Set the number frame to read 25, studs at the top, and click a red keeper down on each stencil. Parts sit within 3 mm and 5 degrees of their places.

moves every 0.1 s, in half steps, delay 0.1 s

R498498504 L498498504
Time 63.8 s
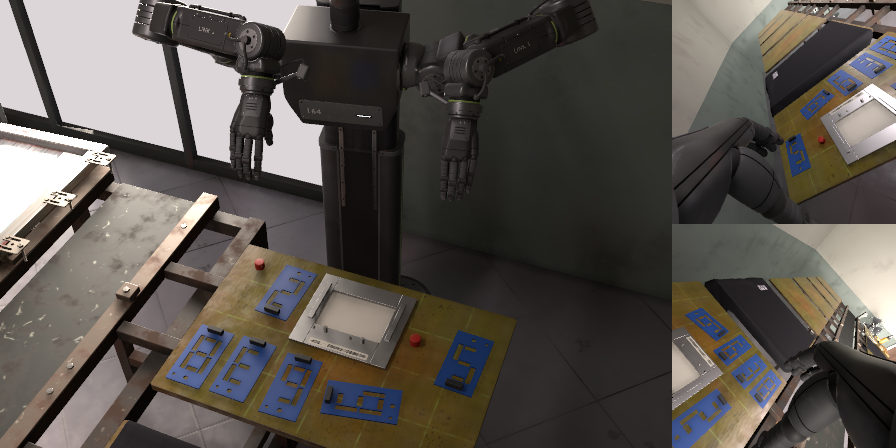C543 R458723536500600500478500402081t513490603i518589604m503590605r489590602l476588586e406692609 L543739537500600500522500598081t513510603i518411604m503410605r489410602l476412586e607698609

B502503500
B508510500
B515520500
B523530500
B529539500
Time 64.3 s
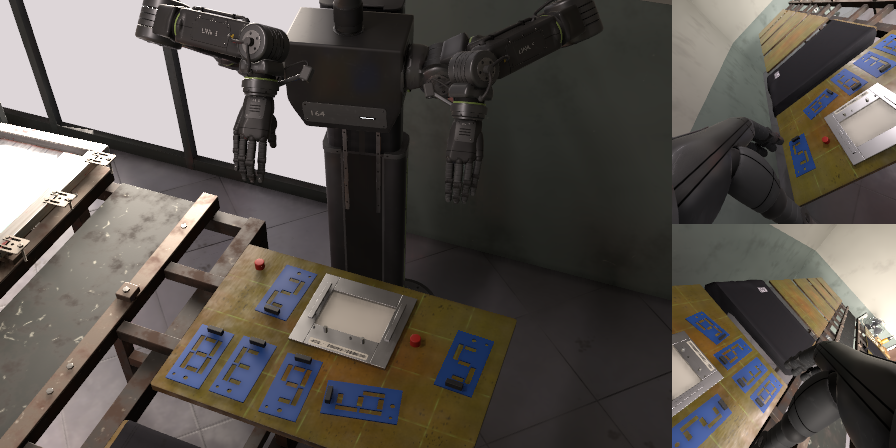C543 R461723532500600500478500402081t513490603i518589604m503590605r489590602l476588586e409692605 L546738533500600500522500598081t513510603i518411604m503410605r489410602l476412586e610698605

B534546500
R506500498 B538550500
B540552499
L498498504 B540552499
B537550500
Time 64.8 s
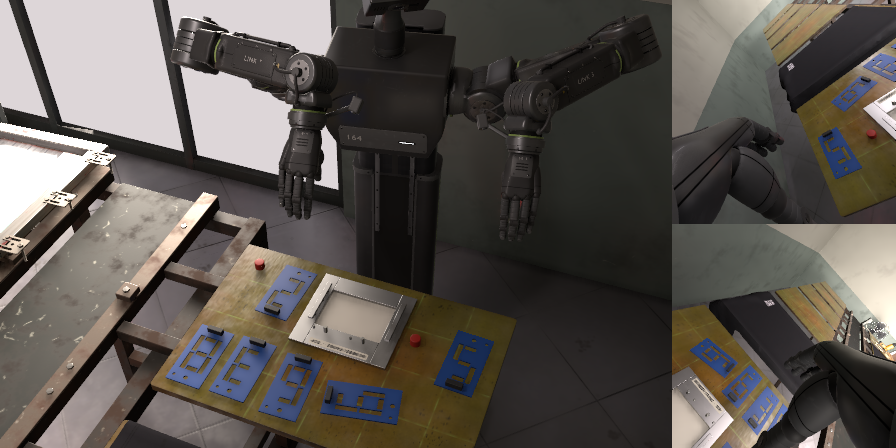C543 R483723507500600500478500402081t513490603i518589604m503590605r489590602l476588586e428692582 L568739507500600500522500598081t513510603i518411604m503410605r489410602l476412586e629698582

B534546500
B530539500
B524531500
B516522500
B509512500
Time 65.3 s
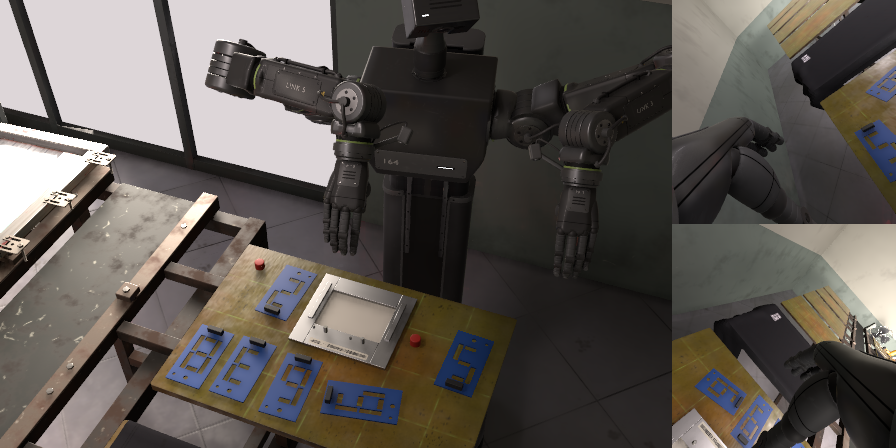C543 R500724486499600500478500402081t513490603i518589604m503590605r489590602l476588586e446692561 L586740487500600500522500598081t513510603i518411604m503410605r489410602l476412586e647698561

hold
hold
hold
hold
hold
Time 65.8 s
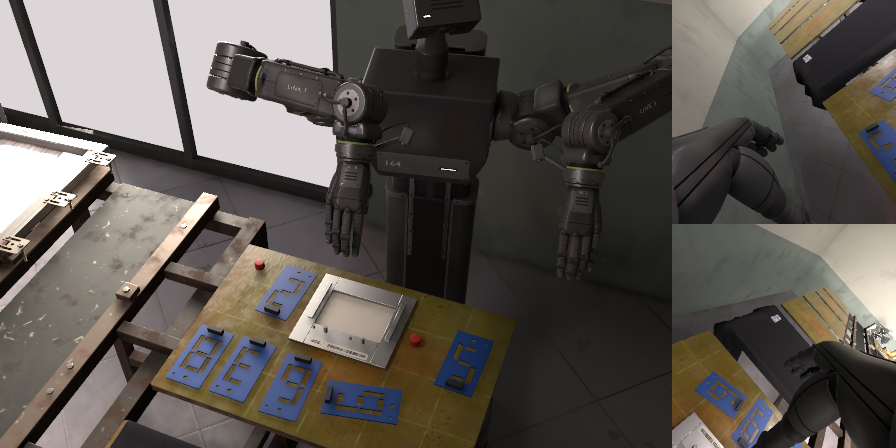C543 R500723486500600500478500402081t513490603i518589604m503590605r489590602l476588586e449692559 L586739487500600500522500598081t513510603i518411604m503410605r489410602l476412586e650698558

hold
hold
hold
hold
hold
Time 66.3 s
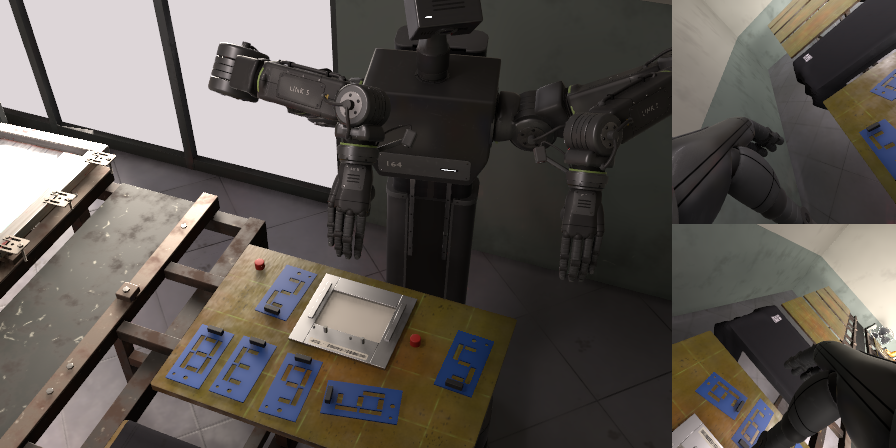C543 R501723486500600500478500402081t513490603i518589604m503590605r489590602l476588586e449692558 L586739486500600500522500598081t513510603i518411604m503410605r489410602l476412586e650698558

hold
hold
R500494503 L500494503
R498484504e502486499 L498484504e499484498
R498468504e502470499 L498468504e499468498
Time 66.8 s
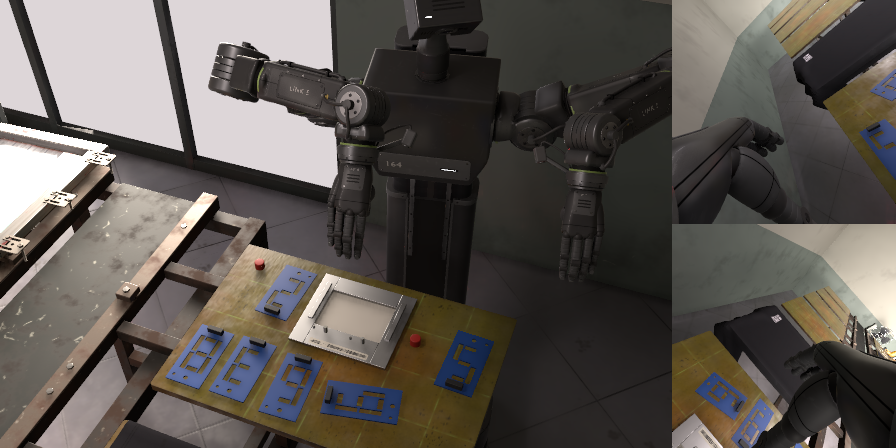C543 R501723485500600500478500402081t513490603i518589604m503590605r489590602l476588586e449692558 L586739486500600500522500598081t513510603i518411604m503410605r489410602l476412586e650698558

R498452504e502454499 L498450504e499452498
R498436504e502446499 L498436504e496442498
R498432504e502442499 L498432504e496440498
R498432504e503442497 L498432504e496438498
R497438503e502444499 L497438503e497440497
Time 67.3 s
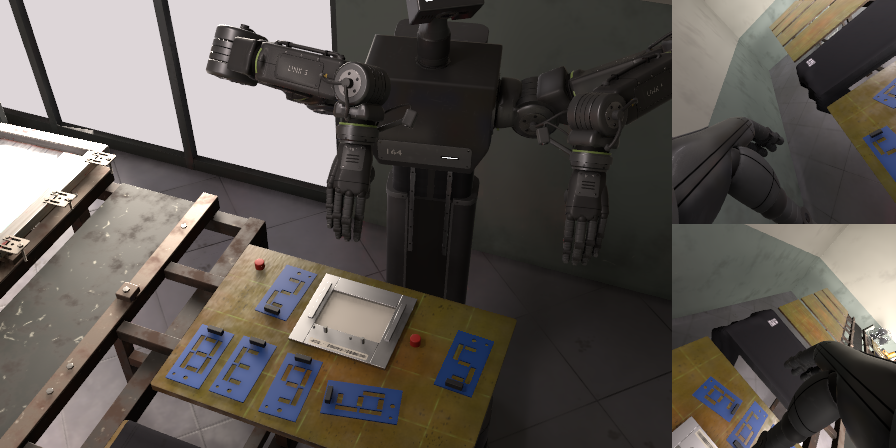C543 R501713486500600500478500402081t513490603i518589604m503590605r489590602l476588586e449683558 L586728486500600500522500598081t513510603i518411604m503410605r489410602l476412586e650690558

R498442501e502444499 L498440501e497442497
R498444501e502446499 L498444501e499442498
R500446503e500446497 L500446503e499444498
R498446504e499446498 L498446504e499444498
R498446504e499446498 L498444504e499444498
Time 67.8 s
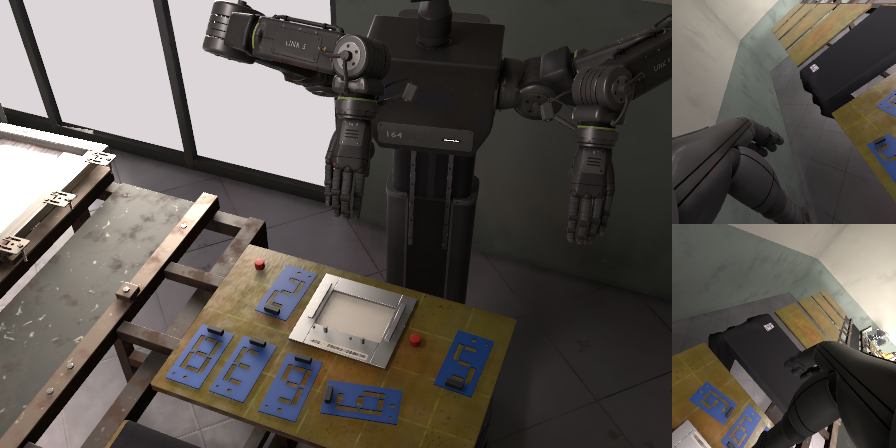C543 R501701485500600500478500402081t513490603i518589604m503590605r489590602l476588586e449672558 L586717486500600500522500598081t513510603i518411604m503410605r489410602l476412586e649678558

R498444504e499446498 L498442504e499444498
R498448504e499446498 L498448504e500444497
R498460504e497452497 L498460504e500452497
hold
hold
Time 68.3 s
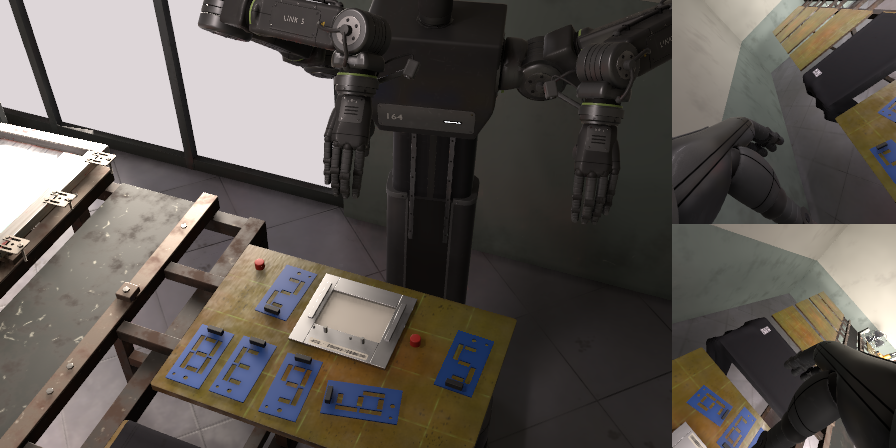C543 R501691486500600500478500402081t513490603i518589604m503590605r489590602l476588586e449661558 L586707486500600500522500598081t513510603i518411604m503410605r489410602l476412586e650667558

hold
hold
hold
Rr500498500
Ri501500500m501500500r500479500l501492504
Ri502500500r501454487l503466504
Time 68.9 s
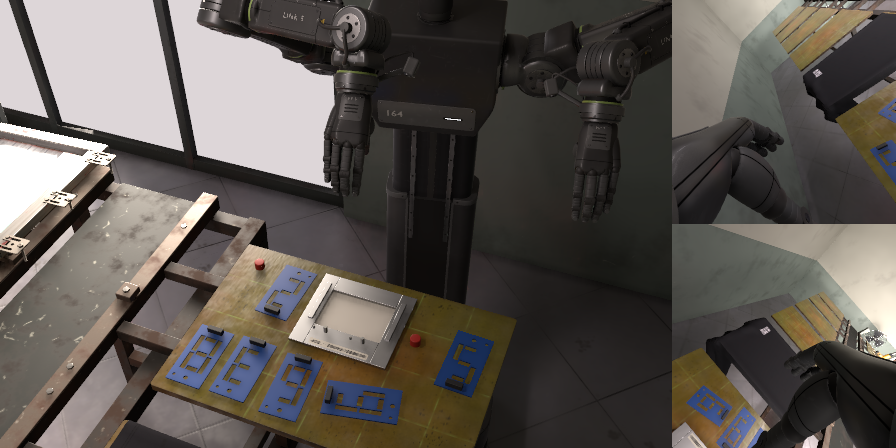C543 R501691485500600500478500402081t513490603i518589604m503590605r489588602l476588586e449659558 L586707486500600500522500598081t513510603i518411604m503410605r489410602l476412586e650666558

Rm502500500r502451465l506448486
Rr502469455l505458463
Rr501491471l502481464
Rr500499488l500498479
Rr500500496
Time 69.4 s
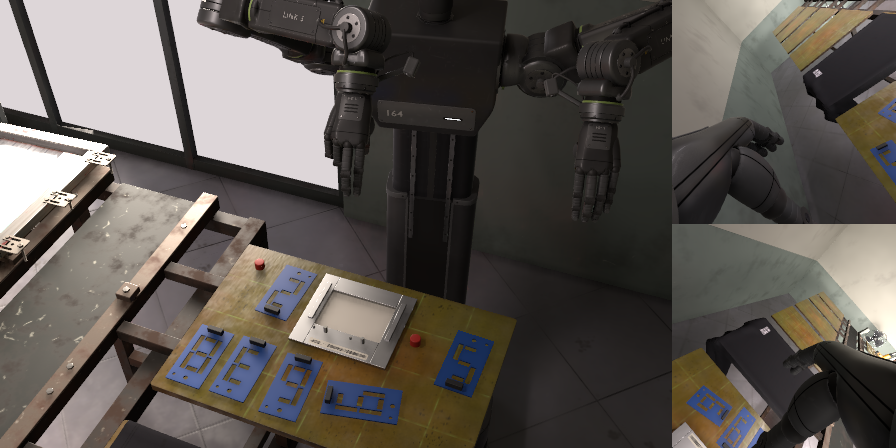C543 R501691485500600500478500402081t513489603i520589604m505590605r491534559l482532555e449659558 L586707486500600500522500598081t513510603i518411604m503410605r489410602l476412586e650666558

R500504503t500503501i500494501m500497500l501501497
R507522499t500509501i500488501m500491500e510492499
R518548493t500511501i500486501m500488500e521482500
R529580488500504500500t500512500i500489500m500488500e538472499
R538604486500506500500t500511500i500489500m500488500e548480486
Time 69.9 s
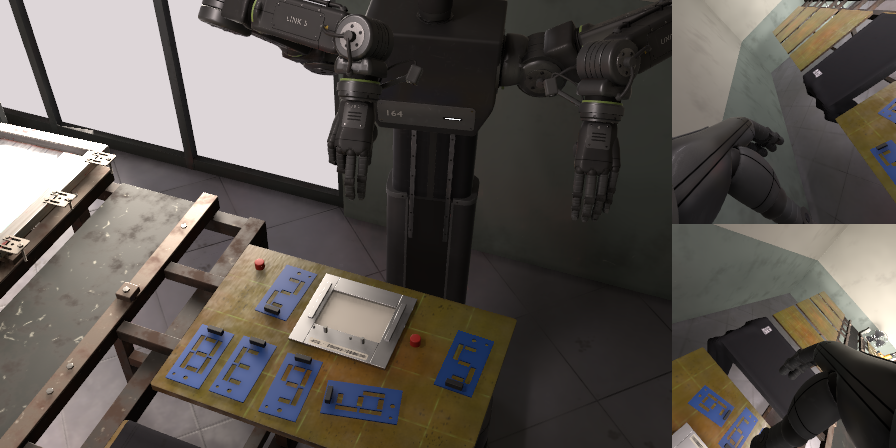C543 R503696485500600500478500402065t513499605i520575606m505579605r492534556l482533550e450658558 L586707486500600500522500598081t513510603i518411604m503410605r489410602l476412586e650666558

R544622484500508500500t500512500i500489500m500488500e551498467
R547630481499508498500t500513500i500489500m500488500e547522450
R549634480499510498500t500511500i500489500m500488500e544542437 L498498501
R547636478499510498500t500510500i500494500m500492500e547552432
R547636481499510498500t500503500i500496500m500495500e550560429
